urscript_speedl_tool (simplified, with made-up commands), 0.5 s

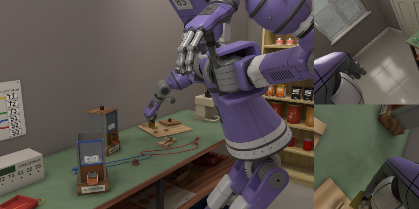R -34 515 1752, 5 79 60, -80 40 -45, 0, tips 15 38 124, 16 59 125, 6 45 62, -10 43 56. L 93 82 707, 0 100 0, 77 0 64, 96, tips 15 12 123, 21 -106 124, 4 -106 125, -13 -107 122. Base. Camera 611, 0 23 97, 100 2 0

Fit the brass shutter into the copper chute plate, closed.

right: speedl(in_tool([0.125, 0.123, -0.161, 0.01, 0.02, 0.09]), a=5)
right: rq_move(255)
right: set_thumb([0.000, 0.000, 0.000])
right: set_index([0.000, 0.000, 0.000])
right: set_middle([0.000, 0.000, 0.000])
right: set_ring([0.000, 0.000, 0.000])
left: speedl(in_tool([0.000, 0.000, 0.000, 0.00, 0.00, 0.00]), a=5)
left: rq_move(0)
left: set_thumb([0.000, 0.000, 0.000])
left: set_index([0.000, 0.000, 0.000])
left: set_middle([0.000, 0.000, 0.000])
left: set_ring([0.000, 0.000, 0.000])
set_base([0.000, 0.000, 0.000])
